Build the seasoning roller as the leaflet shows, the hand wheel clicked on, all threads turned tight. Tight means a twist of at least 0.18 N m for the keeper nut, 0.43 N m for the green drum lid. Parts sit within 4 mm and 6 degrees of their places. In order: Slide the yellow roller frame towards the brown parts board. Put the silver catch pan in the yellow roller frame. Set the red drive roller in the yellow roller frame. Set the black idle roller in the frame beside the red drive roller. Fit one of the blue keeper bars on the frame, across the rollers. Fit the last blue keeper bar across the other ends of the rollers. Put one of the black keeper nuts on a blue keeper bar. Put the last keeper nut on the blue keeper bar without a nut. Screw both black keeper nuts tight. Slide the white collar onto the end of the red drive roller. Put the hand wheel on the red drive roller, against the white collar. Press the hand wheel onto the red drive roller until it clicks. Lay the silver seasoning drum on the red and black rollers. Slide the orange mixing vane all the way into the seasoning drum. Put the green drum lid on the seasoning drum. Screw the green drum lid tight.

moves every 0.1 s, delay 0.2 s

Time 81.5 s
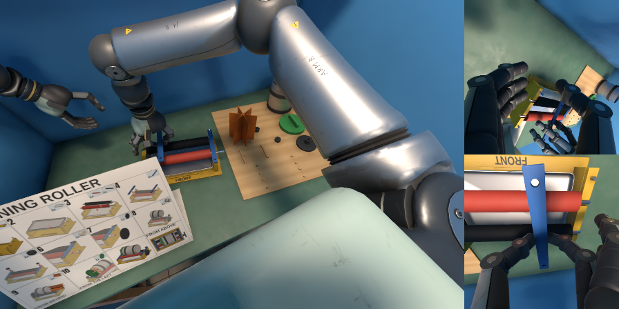C554 R437613347491599512405495471011t500484644i523577645m500513646r477589640e519523338 L383601368537585538559447560039t500529645i523473647m500473647r477473646e389532268 E473554

R483502496506504500500e476501481
R496500498t500522490m500467481e492502494
Rt500516493i500498501m500475487r500499501
R503500500t500510496m500483493
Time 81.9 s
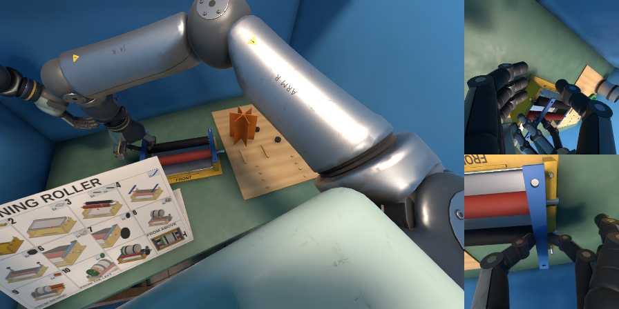C554 R425615345494597523402499479011t500484644i523577645m500513646r477589640e501523327 L383601369537585538559447560039t500529645i523473647m500473647r477473646e390532269 E473554

hold
Ri500500501
R502499499i500501500
R503499499
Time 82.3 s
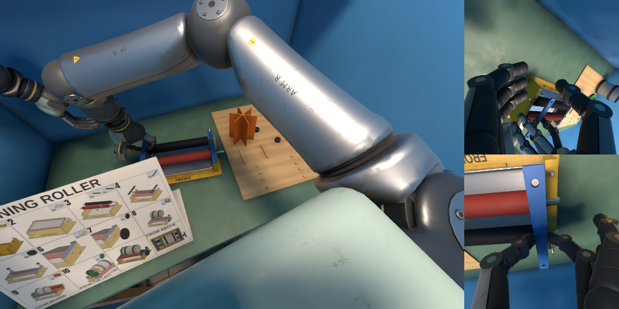C554 R425616345493597523402498478012t500484644i523576646m500514646r477588641e501523326 L383601368537585538559447560039t500529645i523473647m500473647r477473646e389532269 E473554

R503499500
hold
hold
hold
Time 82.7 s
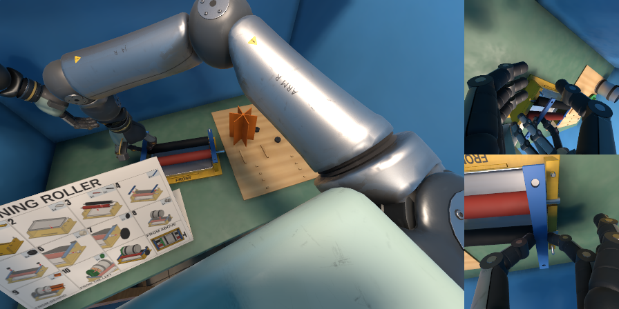C554 R426616345493597523402498478012t500484644i523577646m500514646r477588641e501523327 L383601368537585538559447560039t500529645i523473647m500473647r477473646e389532269 E473554

R497503499499500500500
R492506499
R489507498499500501500
R490505498499500501500
R495503498
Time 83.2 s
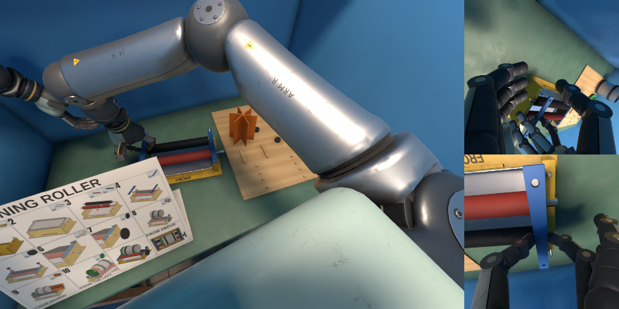C554 R424617345494597522402498478012t500484644i523577646m500514646r477588641e499525325 L383601368537585538559447560039t500529645i523473647m500473647r477473646e389532269 E473554

hold
hold
hold
hold
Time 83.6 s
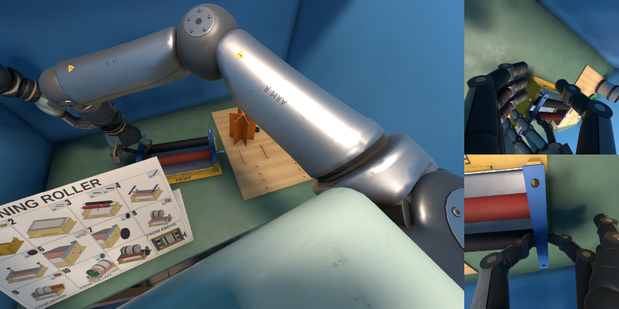C554 R420619344493598521402498478012t500484644i523577646m500514646r477588641e497527324 L383601369537585538559447560039t500529645i523473647m500473647r477473646e389532269 E473554

hold
R502499500
hold
R502499500
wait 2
R502503499
R502507499500499500500
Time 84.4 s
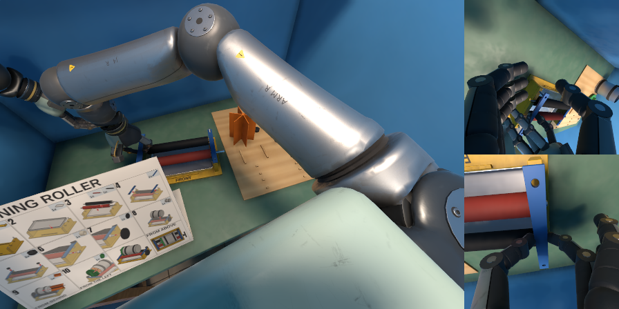C554 R421619344493598521402497478012t500484644i523577646m500514646r477588641e497527324 L383601369537585538559447560039t500529645i523473647m500473647r477473646e389532269 E473554

R502508500
R501507500
hold
hold
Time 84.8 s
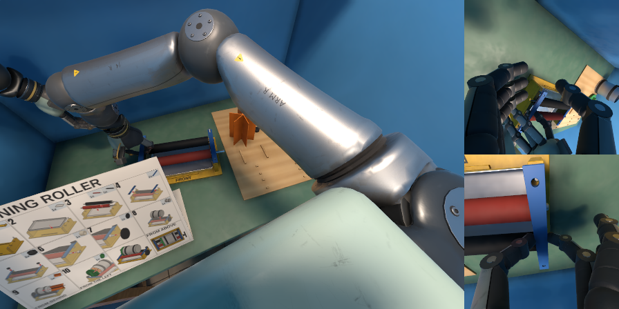C554 R421622344493598521403498478012t500484644i523577646m500514646r477588641e497529324 L383601369537585538559447560039t500529645i523473647m500473647r477473646e389532269 E473554

hold
R502502500
R502505500
R502507499
R502506499
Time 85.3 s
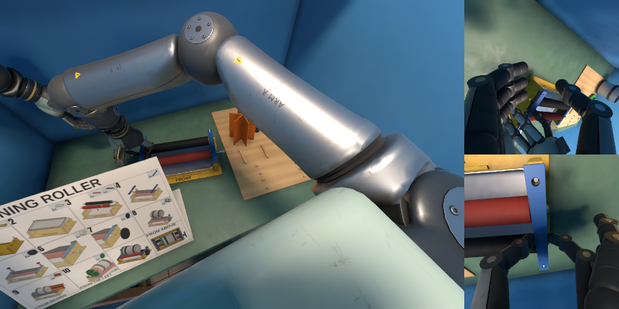C554 R420623344493598521403498478012t500484644i523577646m500514646r477588641e496530324 L383601369537585538559447560039t500529645i523473647m500473647r477473646e389532269 E473554

R502503500
hold
Rt500511496m500480491r500501499
Rt500510496m500482492
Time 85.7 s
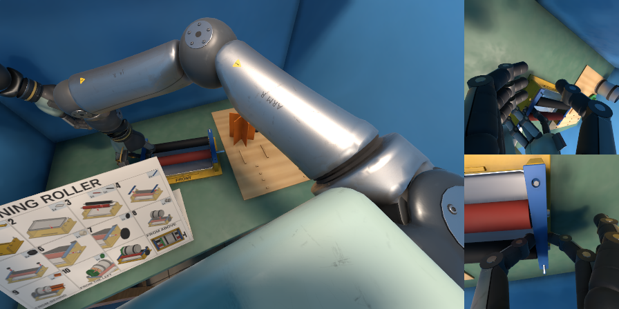C554 R421626344493598521403498478012t500484644i523577646m500514646r477588641e496531325 L383601369537585538559447560039t500529645i523473647m500473647r477473646e389532269 E473554

Rt500508497m500486494
Rt500503499m500495498r500500501
Rt500499500m500501500
R501500499
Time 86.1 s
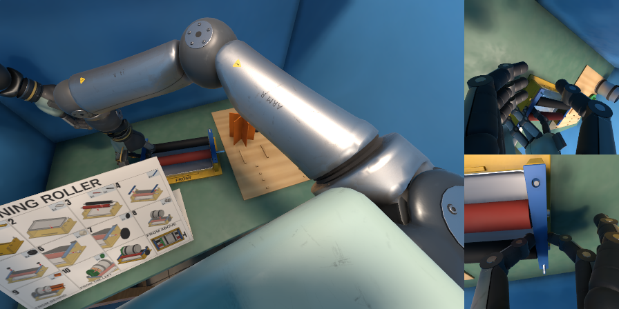C554 R421626345493598521403497478013t500483644i523577646m500514646r477588640e496531325 L383601369537585538559447560039t500529645i523473647m500473647r477473646e389532269 E473554

Rt500499500
Rt500499500m500501500
Rt500497500m500503500
Rt500493500i500509496m500508500r500505496
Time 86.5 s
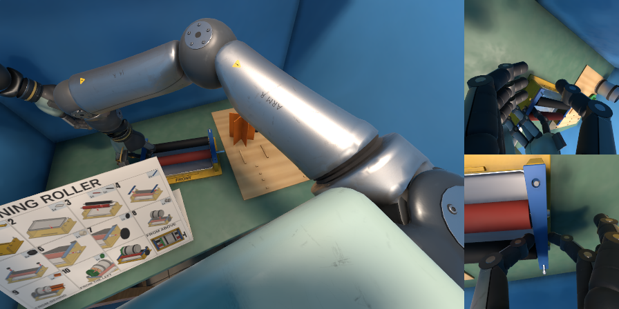C554 R421626344493598521403498478016t500482644i523577646m500516647r477587641e496531325 L383601369537585538559447560039t500529645i523473647m500473647r477473646e389532269 E473554

Rt500493500i500516492r500511492
Rt500495500i500516491m500505500r500510493
Rt500499500i500511493r500509493
Ri500505496r500510492
R502496500i500504497
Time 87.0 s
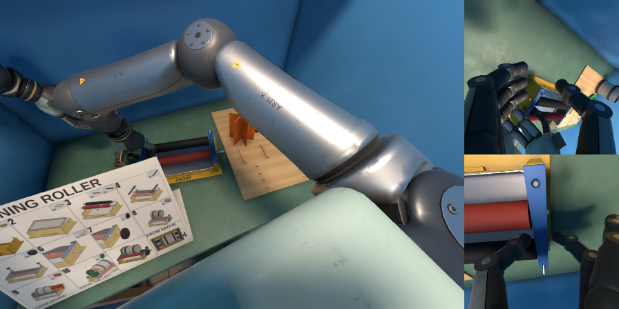C554 R420626344493598521403498478030t500475645i523591639m500523647r477592638e496531325 L383601369537585538559447560039t500529645i523473647m500473647r477473646e389532269 E473554

R502484500i500504497r500508493
R505470501499500501500r500504496
R518464509498501504500i500504496
R534465517496502506500i500504496r500503497e546476527
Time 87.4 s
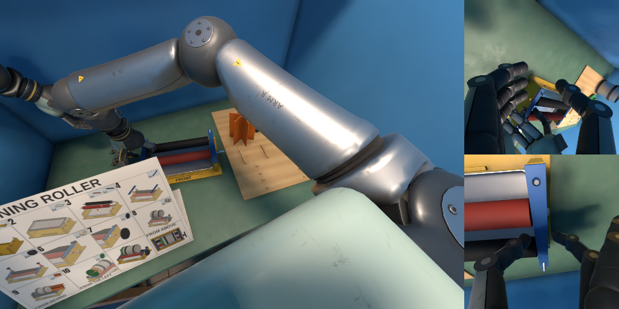C554 R421623344493598521403498478030t500476645i523595635m500523647r477601631e496530324 L383601368537585538559447560039t500529645i523473647m500473647r477473646e389532269 E473554

R547470525495505508500
R552475527494509509500r500504496
R554478528493513510500r500504496
R554480527492515509500e569500520
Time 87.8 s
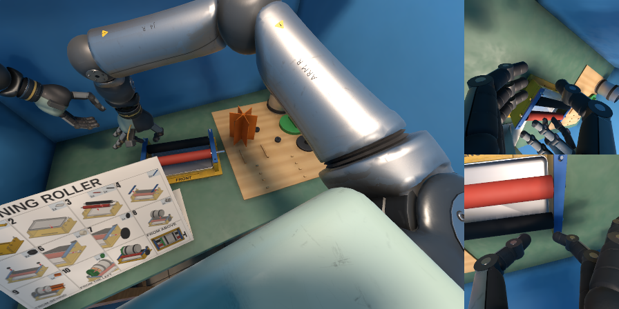C554 R433609351485598516402488481030t500476645i523596634m500523647r477600632e515520335 L383601369537585538559447560039t500529645i523473647m500473647r477473646e389532269 E473554

R556481527492517509500e569500513
R555482526492517508500
R556485526492518508500
R557487526491519507500
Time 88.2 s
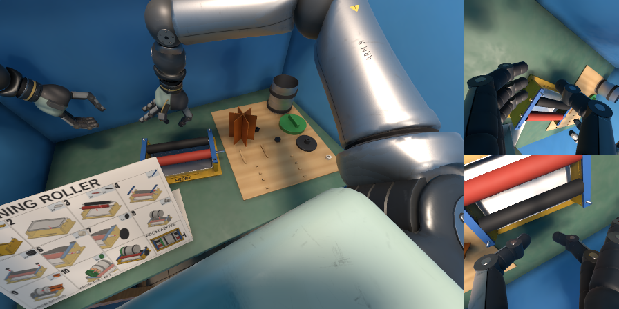C554 R456600364474596510404473505030t500476645i523596634m500523647r477600632e547519345 L383601368537585538559447560039t500529645i523473647m500473647r477473646e389531268 E473554

R559490526491520507500
R557491525491519507500e552513491
R558494524490520507500e547512488
R558497523489520507500e543513486
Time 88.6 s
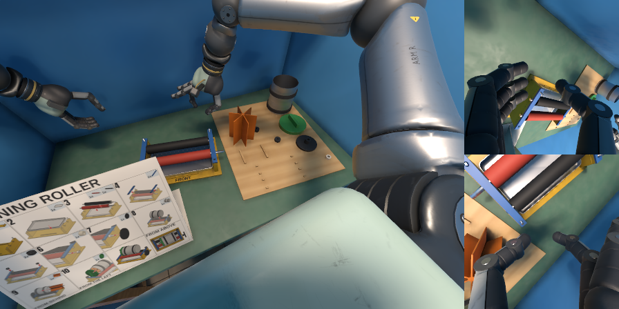C554 R480594376465593507413465535030t500476645i523596634m500523647r477600631e575524345 L383601368537585538559447560039t500529645i523473647m500473647r477473646e389532268 E473554

R559501523488520507500e538516486
R558505522488520506500e533516486
R557513521487521506500e528518487
R555521519486521507500e523518488
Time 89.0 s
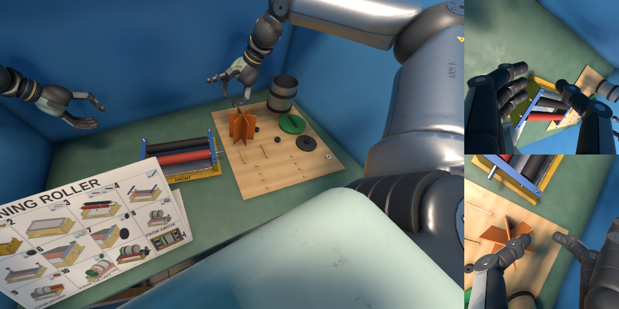C554 R505593387456590503433465565030t500476645i523596634m500523647r477600631e596530338 L383601368537585538559447560039t500529645i523473647m500473647r477473646e389532269 E473554

R548532514485521507500
R538542510485520506500
R523552503487518504500
R509555498489516503500
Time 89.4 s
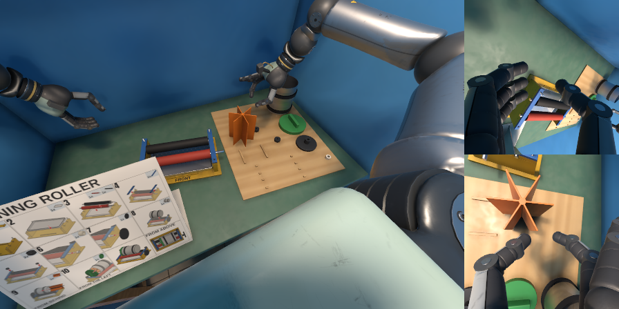C554 R529603395447585500461476589030t500476645i523596634m500523647r477600631e608538332 L383601368537585538559447560039t500529645i523473647m500473647r477473646e388532269 E473554

R499546495492512502500
R495535494495509501500
R495518495498505500500
hold
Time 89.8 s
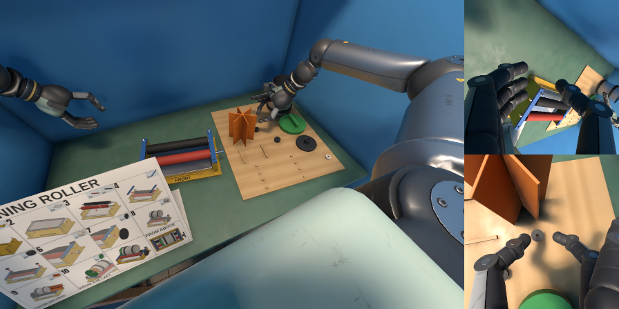C554 R535623396443582498482490598030t500476645i523596634m500523647r477600631e610547331 L382601368537585538559447560039t500529645i523473647m500473647r477473646e388532269 E473554

hold
R500498499500500500500
hold
Rt500498501m500502500
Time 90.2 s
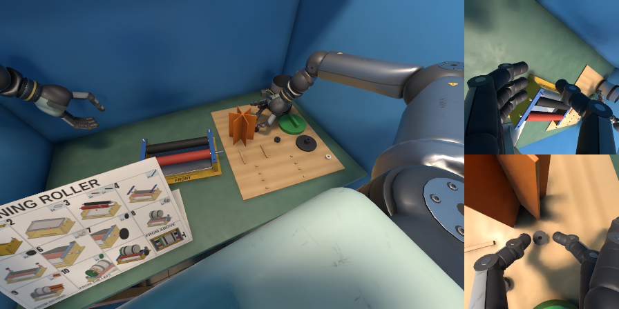C554 R533630395443582498488494599030t500476645i523596634m500523647r477600631e610549331 L382601368537585538559447560039t500529645i523473647m500473647r477473646e388532269 E473554

Rt500494501m500505500
Rt500494500
hold
hold
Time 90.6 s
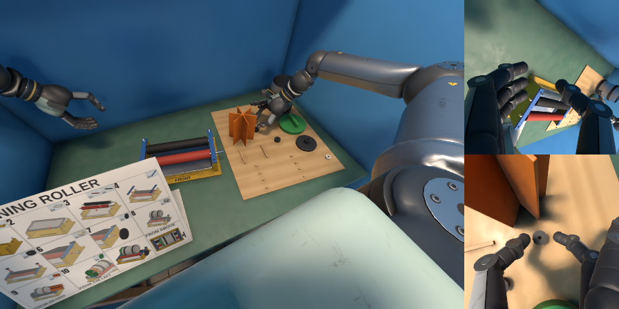C554 R534630395443582498488494599033t500474645i523596634m500525647r477600631e610549331 L383601368537585538559447560039t500529645i523473647m500473647r477473646e389532269 E473554

Rt500499500
R500501498
R499511498500499500500
R498521497500498500500
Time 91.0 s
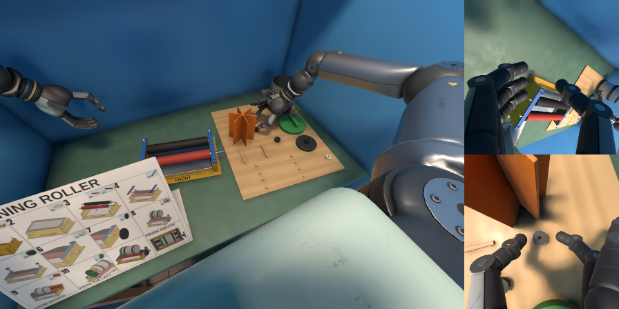C554 R534630395443582498488494599041t500470645i523596634m500528647r477600631e610549331 L383601368537585538559447560039t500529645i523473647m500473647r477473646e389532269 E473554

R498524498e491505506
R499521498e493503506
R499511499e494503503
R500503498
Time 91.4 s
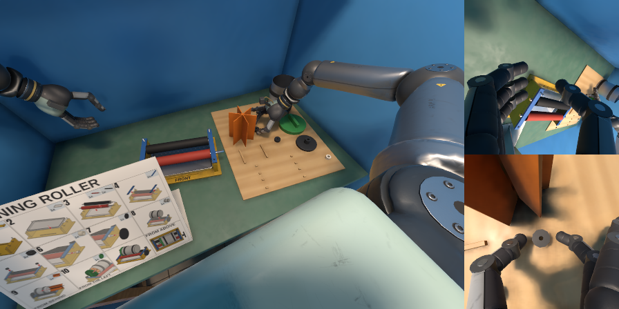C554 R533639395443582497486494599041t500470645i523596634m500528647r477600631e608551333 L383601368537585538559447560039t500529645i523473647m500473647r477473646e389532269 E473554

hold
hold
Rt500501501i500506495m500498500r500503498
Rt500504501m500494500
R500502499501500500500
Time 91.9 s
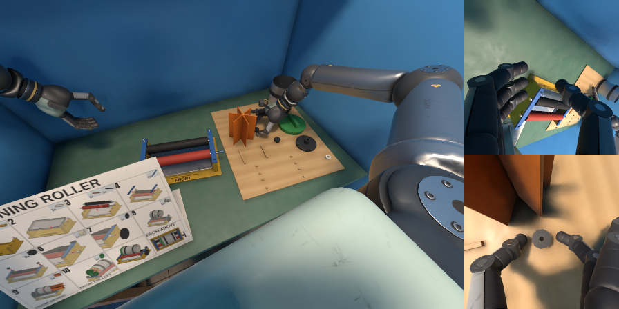C554 R533641395442582497486494599040t500470645i523596635m500528647r477600631e608552334 L383601369537585538559447560039t500529645i523473647m500473647r477473646e389532269 E473554

Rt500505500i500503497m500494500
Rt500506500m500494500
R500502500m500494500
Rt500506500m500494500
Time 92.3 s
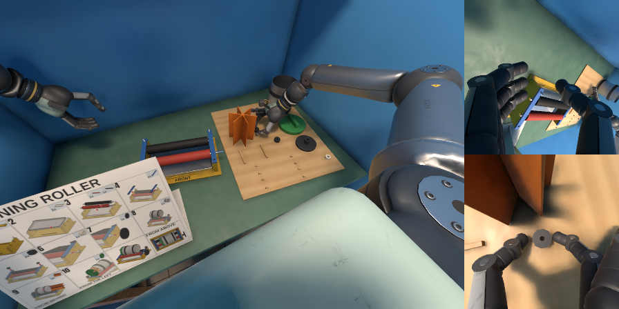C554 R533641395442582496486494599033t500472645i523602630m500523647r477602629e607552334 L382601369537585538559447560039t500529645i523473647m500473647r477473646e389532269 E473554

Rt500506500m500494500
Rt500502499m500499499
Rt500507498i500502498m500492497r500498501
Rt500512496i500499501m500485494r500494505
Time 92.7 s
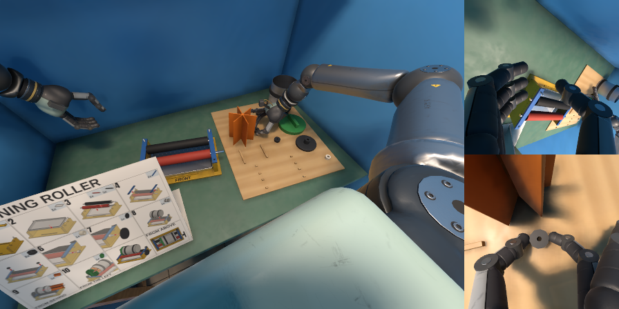C554 R533640395442582496486494599025t500474646i523600632m500517647r477603629e608552334 L382601369537585538559447560039t500529645i523473647m500473647r477473646e389532269 E473554

Rt500515495i500496503m500481492r500494505
Ri500494505r500494505
Ri500493505r500494505
Ri500493505r500493505
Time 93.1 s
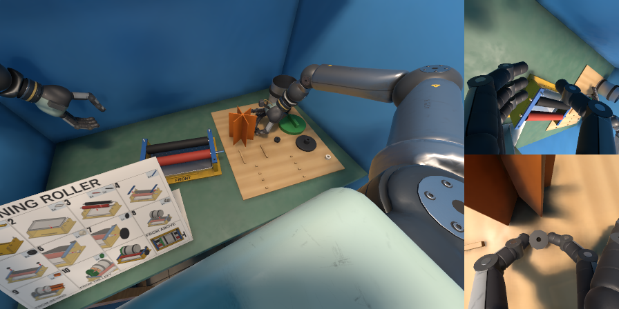C554 R533641395442582496486494599022t500475645i523598634m500515646r477598633e608552334 L382601369537585538559447560039t500529645i523473647m500473647r477473646e389532269 E473554

Rr500493504
Ri500495503r500493504
R501499500r500493504
R500486500i500497502r500493504
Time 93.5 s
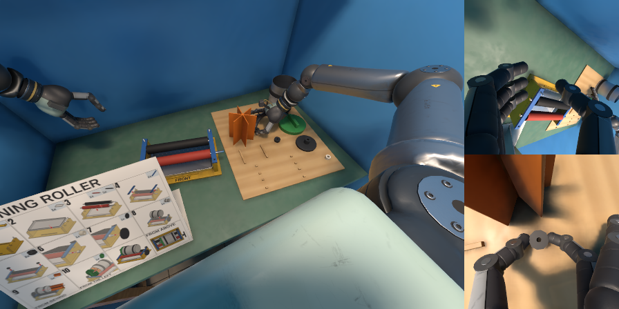C554 R533641395442582497486494599022t500475645i523590639m500515646r477590638e608552334 L383601369537585538559447560039t500529645i523473647m500473647r477473646e389532269 E473554

R498472503501499500500t500514496i500496502r500493504
R489468518504490498500t500510498m500488496r500493503
R477473535507482496500t500507499i500498501m500493498
R463476542511481496500t500508498i500498501m500491497
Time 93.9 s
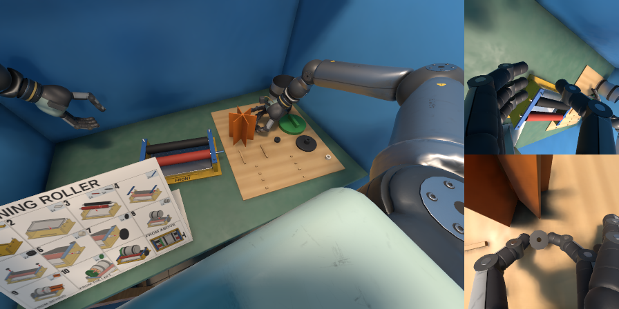C554 R533635395442582497486494599022t500475645i523586642m500515646r477582643e608550332 L383601368537585538559447560039t500529645i523473647m500473647r477473646e388532268 E473554

R455478539513483497500t500507498i500498501m500491497e438482528
R451480527514488498500t500509497m500489495
R446479516515492500500t500507498m500491497
R443483504514496502500t500508498i500498501m500489496
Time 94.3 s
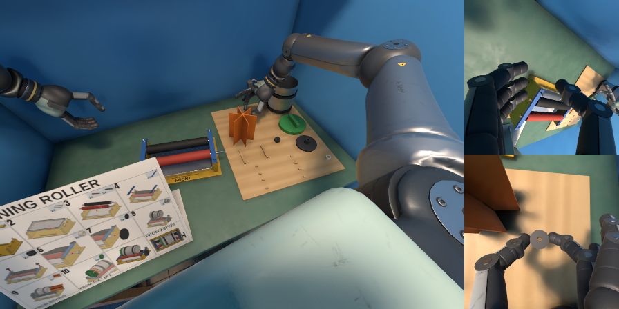C554 R519625411448585494460481590023t500475645i523582643m500516647r477577645e585543345 L383601368537585538559447561039t500529645i523473647m500473647r477473646e389532268 E473554

R441485494512498503500t500507498m500490497
R441488485509501503500t500508498m500488496
R441490479506502503500t500506498m500491497r500501500e486501504
R445492473503503502500e482499504
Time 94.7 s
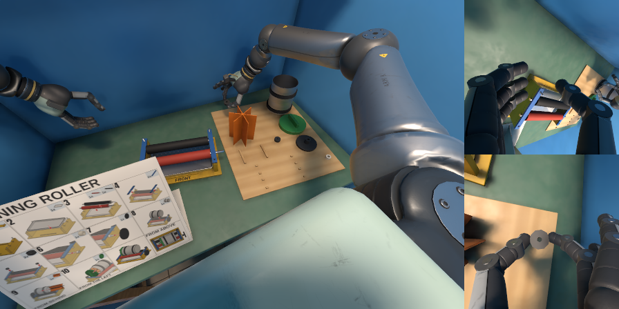C554 R494617415446584507453464581023t500476645i523581644m500516646r477577645e576541348 L383600368537585538559447560039t500529645i523473647m500473647r477473646e388531268 E473554

R446492468501503503500i500500499r500502500e479500504
R448493465498504503500
R450494464495504502500
R451496461493503502500
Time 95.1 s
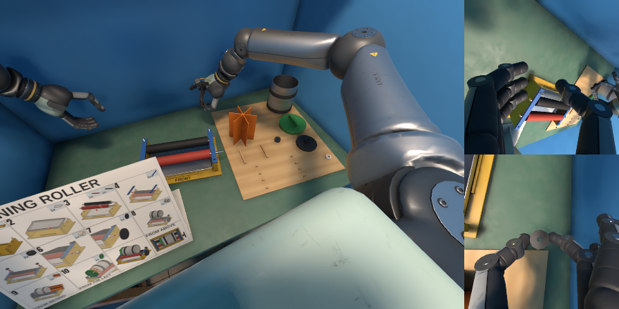C554 R470614405443581513458458580023t500476645i523580645m500516647r477579645e570541349 L383601368537585538559447560039t500529645i523473647m500473647r477473646e389532268 E473554

R452497460491503502500r500501499e465502502
R454497460489504501500e463500501
R455497460487503500500t500507498i500500501r500500499
R457499459485503500500t500506498i500499501r500499500
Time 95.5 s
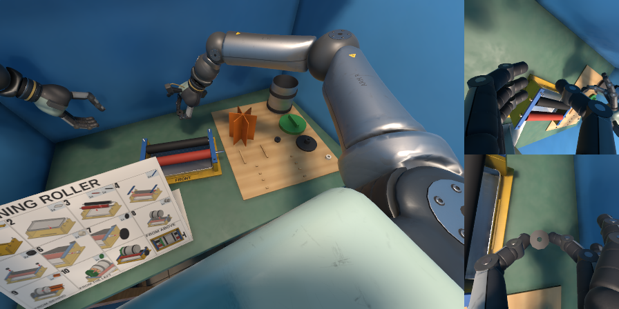C554 R447612388442581508464465587023t500476645i523580644m500516647r477580645e558542350 L383600368537585538559447560039t500529645i523473647m500473647r477473646e389531268 E473554

R459501460485503499500
R465499466487502499500t500507498m500490496
R475499474490501499500t500506498m500491497e468501493
R487499486494500499500e480499495 Le504502505
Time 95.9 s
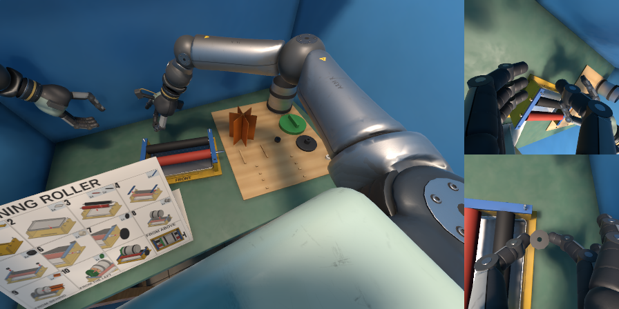C554 R428612370442582494468485594023t500476645i523580644m500516647r477580644e541545350 L383601368537585538559447560039t500529645i523473647m500473647r477473646e389532268 E473554

R497499496
Ri500501500r500501500
R502497500
R501501499
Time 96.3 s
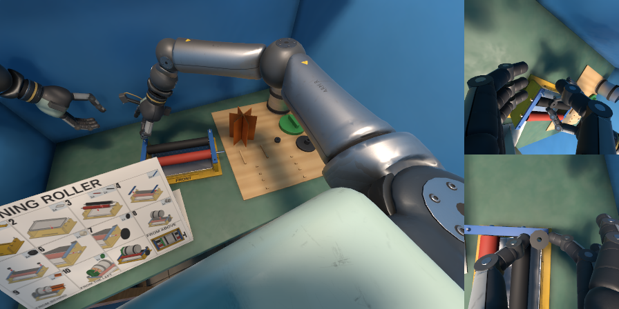C554 R421613363444582486469495595023t500475645i523579644m500516646r477579644e533545348 L383601368537585538559447560039t500529645i523473647m500473647r477473646e389532269 E473554

R494507498
R489513498
R491514498
R497512499
